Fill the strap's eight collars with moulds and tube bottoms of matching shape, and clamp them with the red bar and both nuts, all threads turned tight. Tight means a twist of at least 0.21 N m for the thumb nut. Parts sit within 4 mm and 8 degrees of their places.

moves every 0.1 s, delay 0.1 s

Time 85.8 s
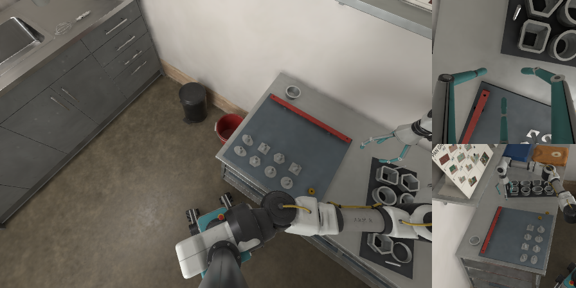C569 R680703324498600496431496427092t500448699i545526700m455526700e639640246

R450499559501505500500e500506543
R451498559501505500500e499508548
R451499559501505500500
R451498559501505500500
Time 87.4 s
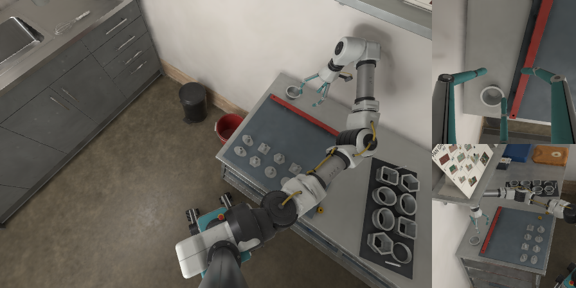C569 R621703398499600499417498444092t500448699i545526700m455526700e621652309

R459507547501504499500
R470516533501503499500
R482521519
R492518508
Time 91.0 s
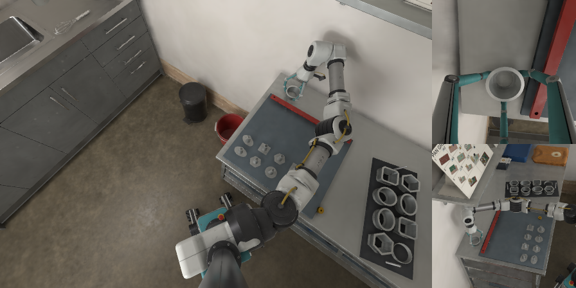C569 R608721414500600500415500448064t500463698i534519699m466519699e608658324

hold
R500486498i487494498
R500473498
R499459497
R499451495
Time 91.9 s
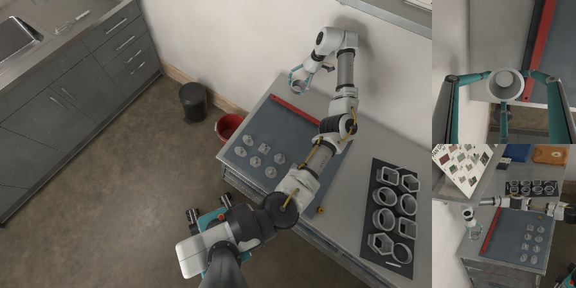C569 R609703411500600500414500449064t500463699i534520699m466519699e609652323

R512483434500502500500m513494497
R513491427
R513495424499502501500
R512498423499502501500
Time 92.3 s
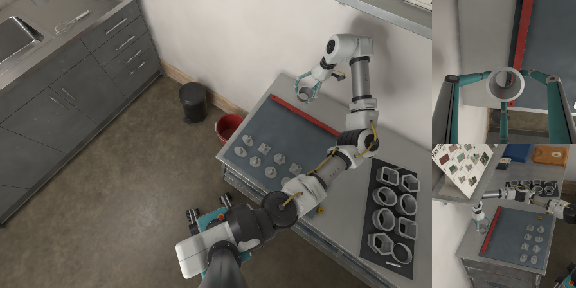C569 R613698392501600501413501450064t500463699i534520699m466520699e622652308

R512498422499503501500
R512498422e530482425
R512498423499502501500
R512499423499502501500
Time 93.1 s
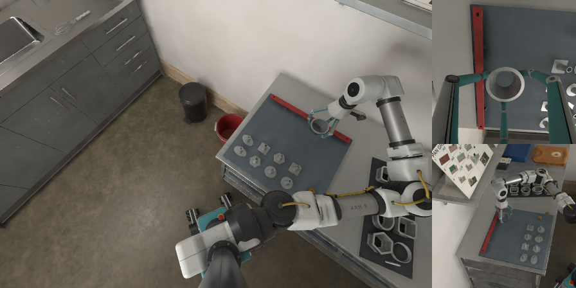C569 R621698346501600501411501454064t500464699i534520699m466520699e639641262

R509499444e498497445
R506499456e497499457
R504499471
hold
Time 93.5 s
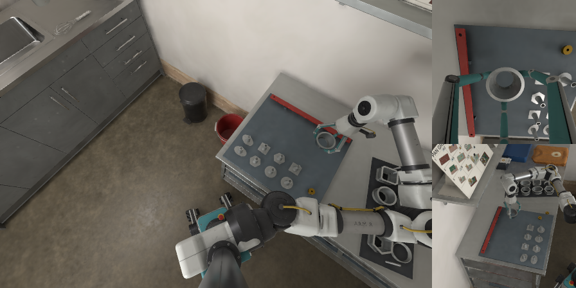C569 R624698329500600501410500456064t500464699i534520699m466520699e639640243

hold
hold
R499498499
hold
hold
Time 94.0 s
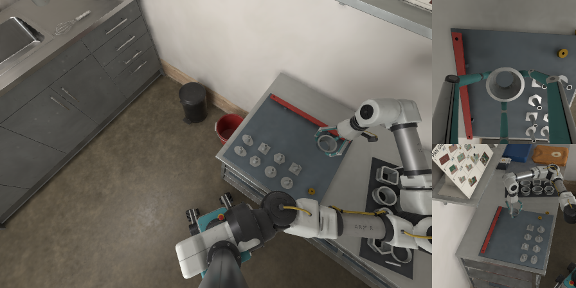C569 R624698327500600500410500456064t500464699i534520699m466520699e639640240

hold
R499498500
R499498501
hold
R499499500
hold
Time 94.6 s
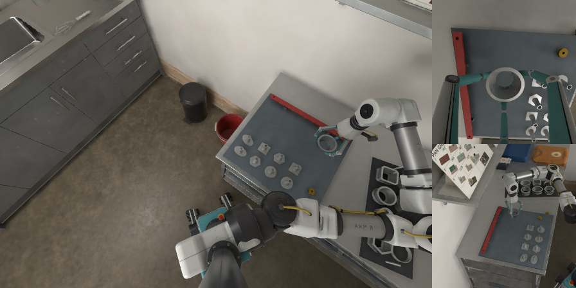C569 R624698327500600500410500456064t500464699i534520699m466520699e639640240

hold
B498499497
B492495487
B483489472
B473483456
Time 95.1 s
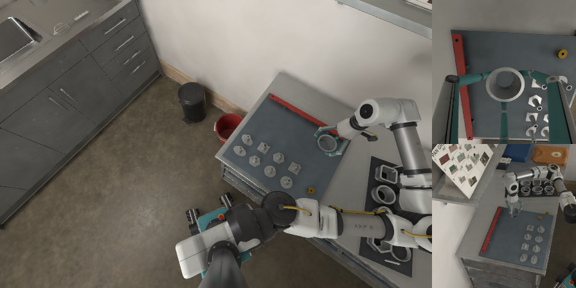C569 R625698327500600500410500456064t500464699i534520699m466520699e640640239

B465479443
Rt500506499i486494497m515495497 B458476434
B454474428
B452473425
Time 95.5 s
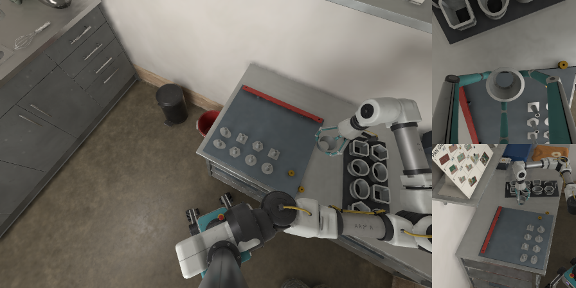C569 R626698327500600500410500456064t500464699i534520699m466520699e640640240

B453474425
B456476429
B461479437
B467482448
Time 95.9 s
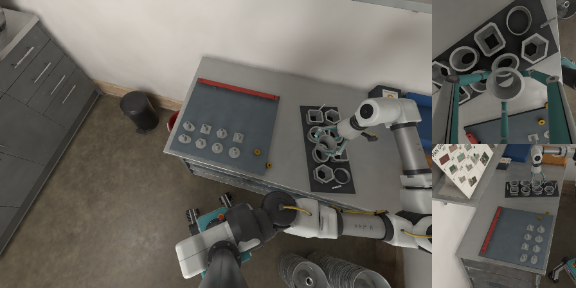C569 R623698327499600500410499456064t500464699i534520699m466521699e637640240

B476486461
B485491475
hold
hold
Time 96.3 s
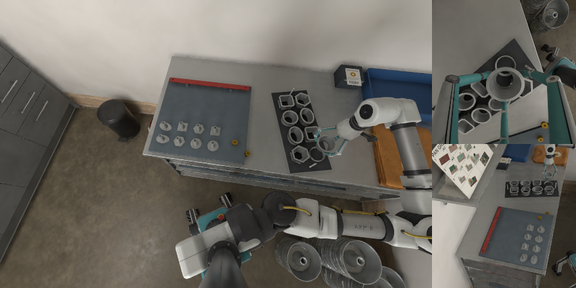C568 R623698327499600500410500456064t500464699i534520699m466521699e637640240

hold
Ri485495497m514493497
hold
hold
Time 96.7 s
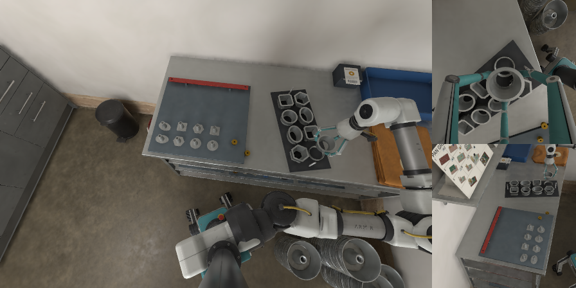C569 R624697327500600500410500456064t500464699i534521699m466521699e639640240

Rt500506500m514495498
hold
hold
hold
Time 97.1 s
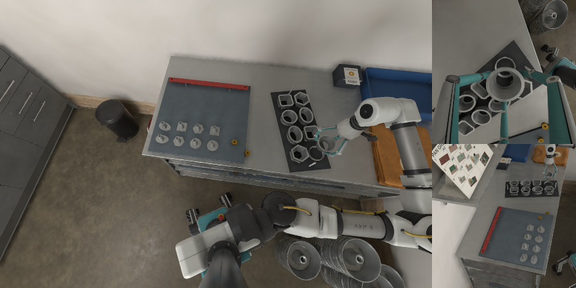C569 R624698327500600500410500456064t500464699i533521699m466521699e639640240

R501509498
R502520497500500501500
R504530495500500502500
R504535495
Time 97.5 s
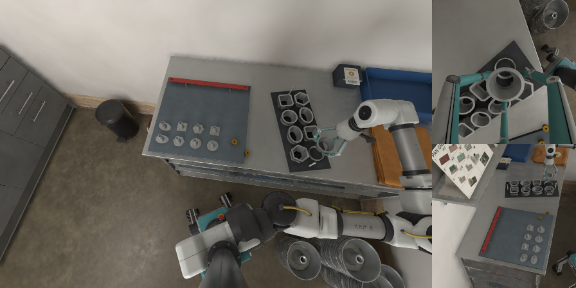C569 R625701327499600500410499456064t500464699i533521699m466521699e639640239

R504536494499500502500e500508495
R504535495499500502500e501511496
R503530496e501509498
R502524497e501508499
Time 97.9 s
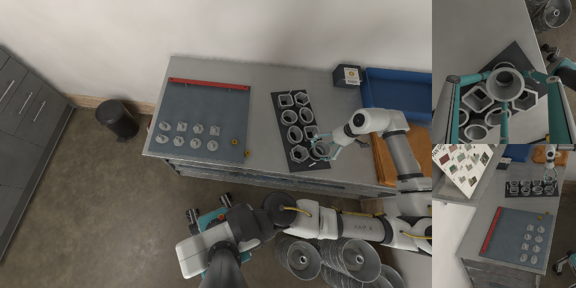C569 R626713326497600499410497456064t500464699i533521699m466521699e639642237

R500520498e501505500
R499516498t500504499i490495498m512496498
R499511499t500501500i496498500m504499500
Rt500499500i500501500m499500500
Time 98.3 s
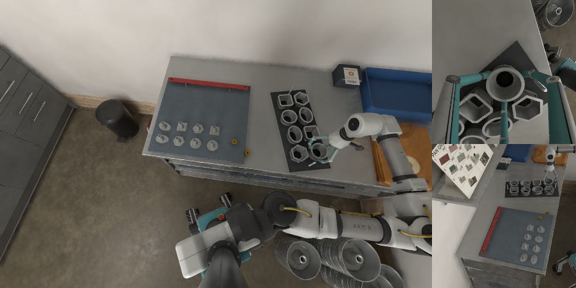C569 R626720325496600499410496456064t500464699i534521699m466521699e639644237

Rt500499500i501501500m499500500
Rt500498500i501501500m498501500
Rt500497500i502501500m498501500
Rt500492500i505502500m495503500
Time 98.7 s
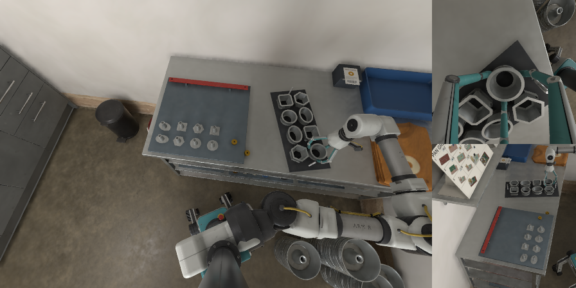C569 R626721326497600499410496456069t500462699i535522700m464522700e639644237

Rt500485500i510504500m491505500
Rt500487500i510504500m491505500
Ri506502500m495502500
Ri502501500
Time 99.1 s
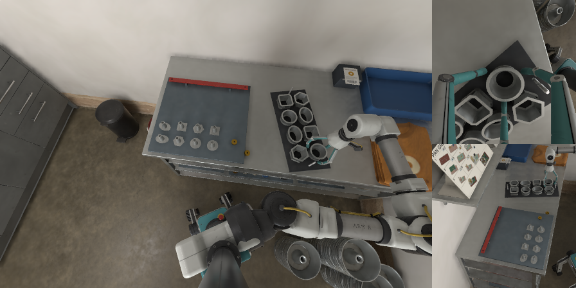C569 R626721326496600499410496456093t500447699i545526700m455527700e639644237

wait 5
R500499499
hold
hold
hold
hold
R499486499
R498473499
R494460500500497500500
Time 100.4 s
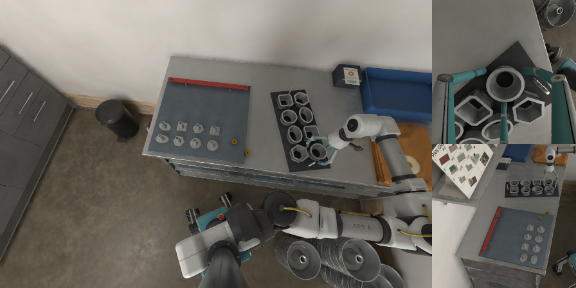C569 R627721325496600499410496456094t500446699i546527700m454526700e639644237

R486455501500494500500t500503500i498498500m502499500e500494507
R470459504500491500500t500509500i493496500m507496500e501496514
R454467506500489500500t500512500i490494500m510494500e503501520
R439478509500487500500t500512500i490494500m510494500
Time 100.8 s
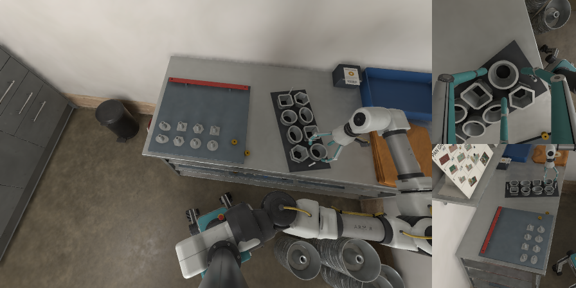C569 R624708326497600499413496452088t500450699i544525700m456525700e639641238

R430488510500486500500t500512500i490494500m511494500
R425495511500485499500t500512500i489494500m511494500
R423498511500485499500t500512500i489494500m511494500e502507551
R422498511500484500500t500511500i489494500m510494500
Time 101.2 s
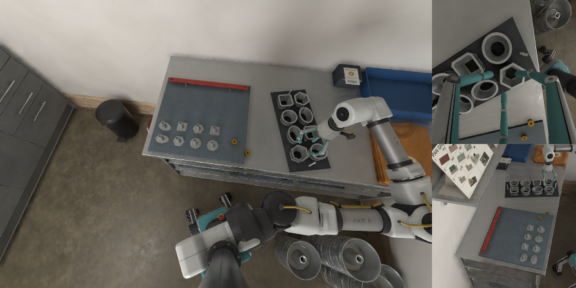C569 R604703329497600499420497440056t500467699i530517700m470517700e640641248

R422499511500485500500t500504500i495497499m505497499
R422499511501485500500i499499500m501499500
R422499509501485500500t500501500i498499500m502499500
R422499508501485500500t500507499i492496498m508496498
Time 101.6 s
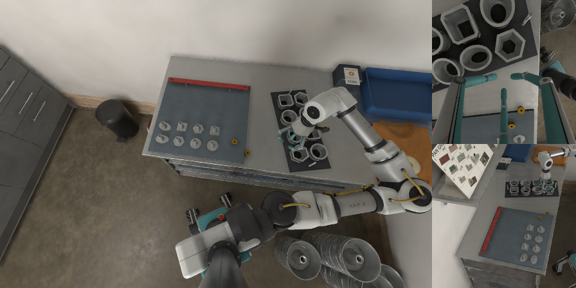C569 R580703333499600498431498427037t500475699i521512699m479512699e639644268

R422498507500485500500t500501500i499499500m501499500
R421499505500485500500t500504499i495497499m506497499
R421499504500485500500t500498501i503502501m497502501
R421499501501485501500i502501501
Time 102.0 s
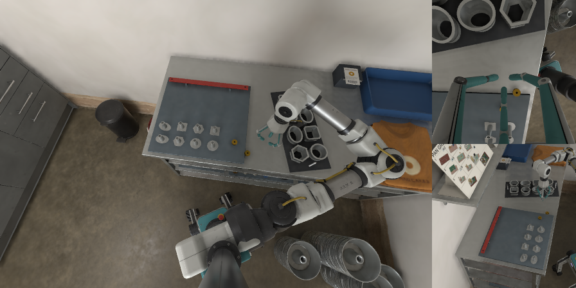C569 R557703335500600499444499417028t500479699i518510699m483510699e632649293

R421498500501485501500e448513571
R422498498501485500500
R422498497501485500500
R421499496501485500500
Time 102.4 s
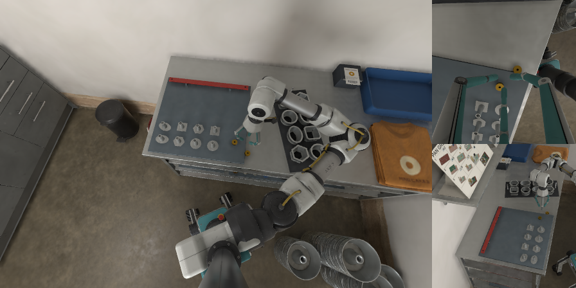C569 R533703336500600499458499409032t500478700i519511700m481511699e615654317

R422499496501485500500e431499551
R425499495501485500500e434492543
R432500495501487500500e442482533
R447505496500490500500e457486522
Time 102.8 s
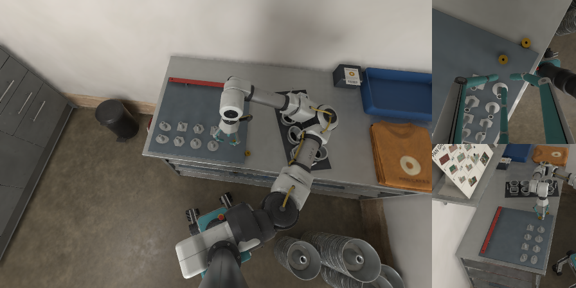C569 R509703335500600500473500404032t500478700i519511700m481511699e593655335

R463511497500493501500
R480511498500496501500
hold
hold
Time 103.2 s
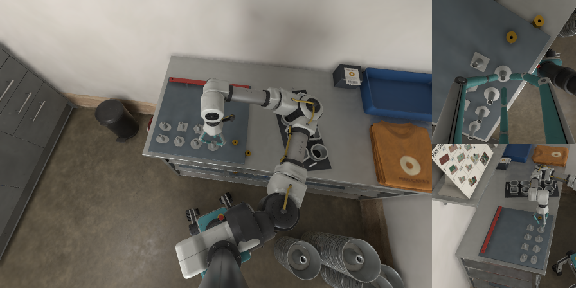C569 R496706334500600500483500402032t500478700i519511700m481511699e581651341

hold
hold
R499510499
R499521499
